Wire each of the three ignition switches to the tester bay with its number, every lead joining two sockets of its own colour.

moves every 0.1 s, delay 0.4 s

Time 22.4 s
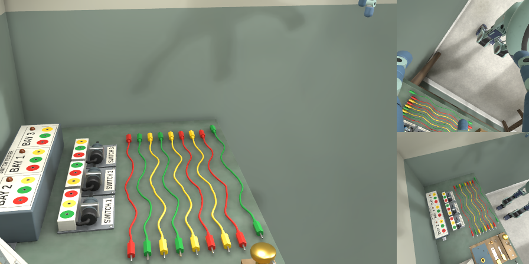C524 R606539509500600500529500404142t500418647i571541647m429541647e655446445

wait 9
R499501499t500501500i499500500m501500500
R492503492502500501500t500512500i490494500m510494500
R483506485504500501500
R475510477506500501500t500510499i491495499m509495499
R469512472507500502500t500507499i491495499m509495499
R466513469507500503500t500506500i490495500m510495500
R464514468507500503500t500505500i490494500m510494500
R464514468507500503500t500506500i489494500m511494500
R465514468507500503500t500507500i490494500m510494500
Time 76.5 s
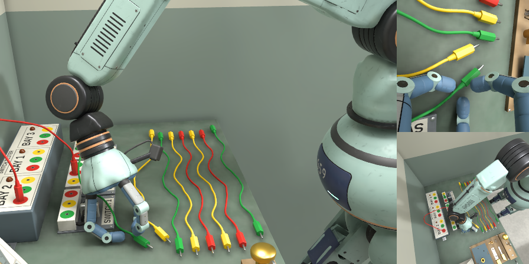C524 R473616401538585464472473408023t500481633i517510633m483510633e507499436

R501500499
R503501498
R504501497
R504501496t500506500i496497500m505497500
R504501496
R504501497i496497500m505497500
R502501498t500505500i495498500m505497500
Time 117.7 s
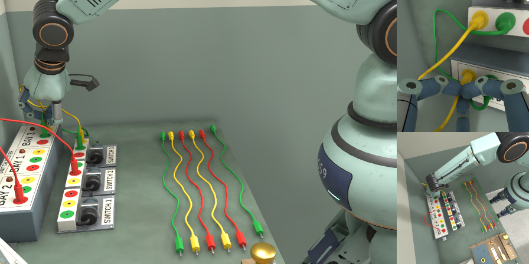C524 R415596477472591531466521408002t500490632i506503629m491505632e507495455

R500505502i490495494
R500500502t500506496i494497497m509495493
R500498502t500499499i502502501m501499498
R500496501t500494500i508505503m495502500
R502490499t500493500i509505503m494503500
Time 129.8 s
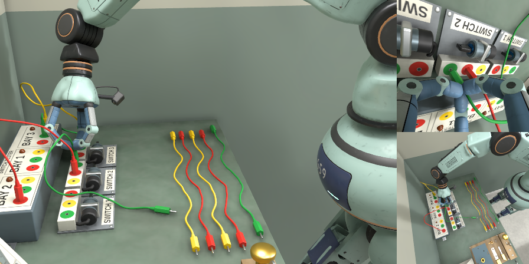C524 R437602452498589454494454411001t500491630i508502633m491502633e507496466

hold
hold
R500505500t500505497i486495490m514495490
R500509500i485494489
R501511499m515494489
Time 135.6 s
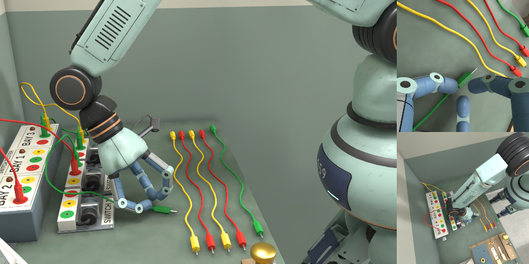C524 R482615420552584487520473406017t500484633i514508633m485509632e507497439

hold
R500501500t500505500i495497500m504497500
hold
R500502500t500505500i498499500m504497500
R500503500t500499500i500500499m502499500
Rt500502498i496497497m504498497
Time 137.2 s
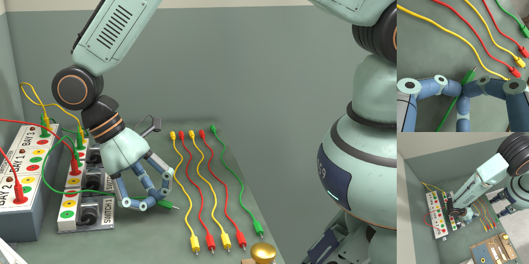C524 R482610420552585487520473406002t500490631i506503630m491506631e509494439

R499496500501500501500t500504497i497498498m506496496
R496485499502501504500t500505497
R492472499502502508500
R488459499503502511500
R486451498505502513500i496498498
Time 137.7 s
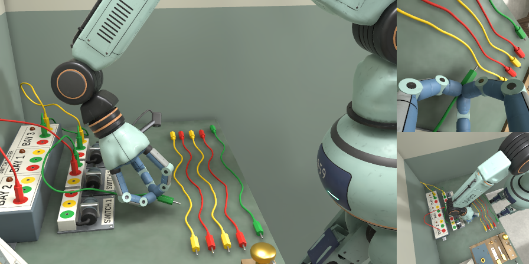C524 R482610420552585487520473406001t500490632i506503630m492506632e509494439

R486449498505502514500
R485449498505502514500
R485449498505502514500
R483452498505502514500
R478458497505503515500
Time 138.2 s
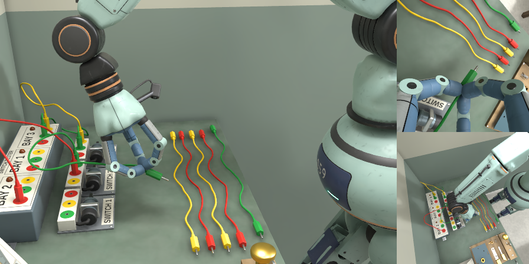C524 R475588420531595492521484403001t500491632i505503630m492506632e522475440

R471467497505503516500
R464476496506503517500
R459484496506503517500
R457492495506503517500t500506497i496497497m507495495
R456498495506502518500t500506496i495497496m508494494
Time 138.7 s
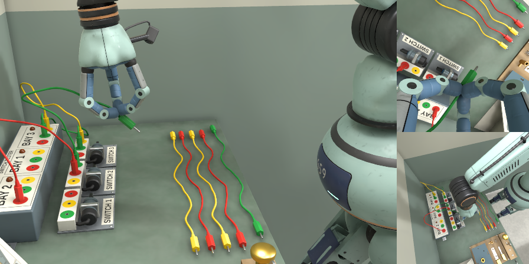C524 R463564418503600499519499402001t500491632i505503630m492506632e536463440

R456504496506502519500t500507495i494496495m509494493
R460512497506503518500i493496495
R467522499506503516500
R474533501505502515500
R485543503504502513500
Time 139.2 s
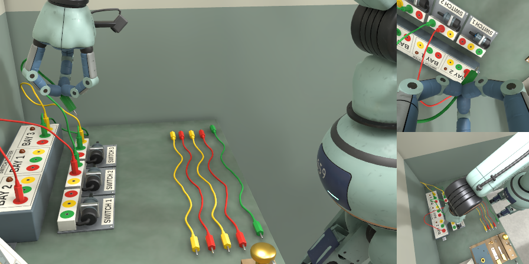C524 R441559416474596509512513402001t500491632i505503630m492506632e533467436

R493547504503502510500
R497544502502501507500
R500536501
R501527501t500506496i495497497m508494494
R501516501t500505497i496497498m507495496
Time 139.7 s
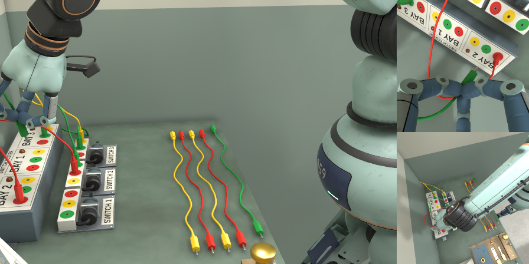C524 R426575416450585519502523403001t500491632i505503630m492506632e524476431

Rm507495495
R500502501t500506496
hold
R500500500
R499501499499500501500
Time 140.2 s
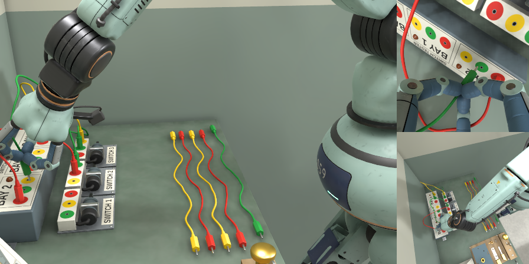C524 R426589417447582521501525403001t500491633i505503631m492506633e520481429

R497503497498500502500
R495505496496501502500
R495506496
R495505497498500501500
R495504497
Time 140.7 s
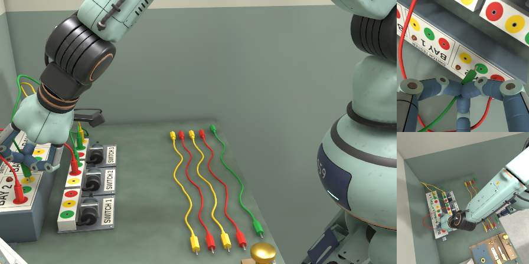C524 R425590416446582519500523403001t500491633i505503631m492506633e520482429

R496503499
R499503499499500498500
R502503500498500496500
R504502500497500492500t500507496i495497497m508494494
R504502499496500490500t500507495i494496495m509494493
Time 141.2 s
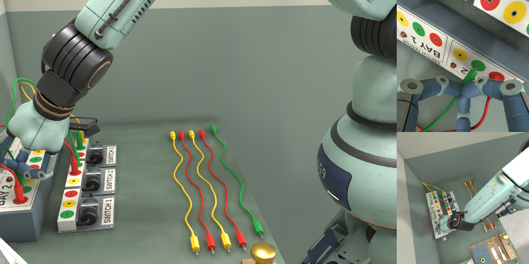C524 R423592415445582517499520402001t500491633i505503631m492506633e518484428

R504504499496500491500t500508494i493496494m510493492
R503504499497500494500
R502503500498500497500
R501502500
hold
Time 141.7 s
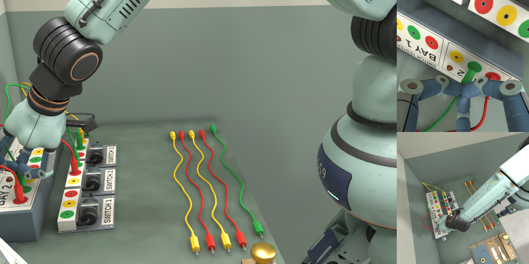C524 R424593414454588513501515401001t500491633i505503631m492506633e517485430

hold
R500506500t500509494i492495493m511492491
R500510500t500510493i491494492m512492490
R500512500
R499513500m513491490
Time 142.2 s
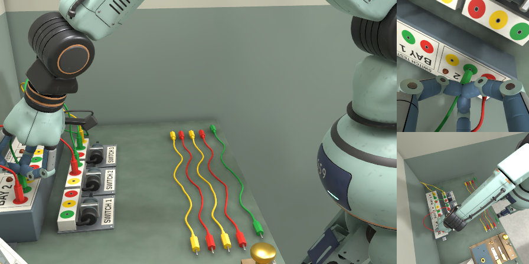C524 R425593414458590511502512401001t500491633i505503631m492506633e517485431

R500513500
R501512499
R500511500
R499508501
hold
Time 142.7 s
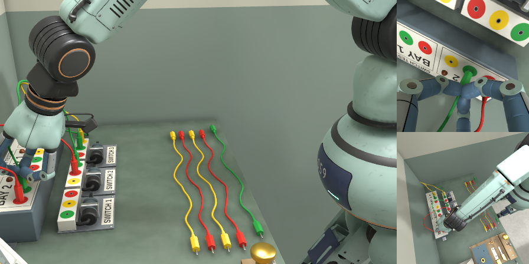C524 R425595414457590510501512401001t500490632i504503629m491506633e516486430

R499508501
hold
hold
hold
hold
